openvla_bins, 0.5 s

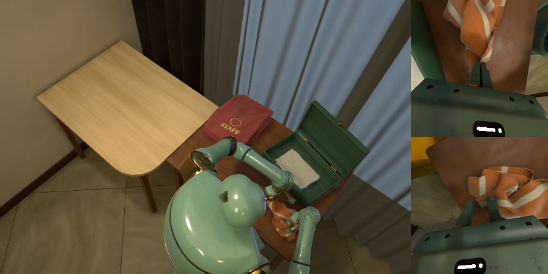R 436 451 1589, -3 53 85, -66 -65 38, 31. L 332 296 1619, -3 54 84, -93 30 -22, 2. Base. Camera 1615, 2 -54 -84

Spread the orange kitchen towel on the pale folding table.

141 131 137 126 130 127 73 128 128 128 128 128 128 0 128 128 128
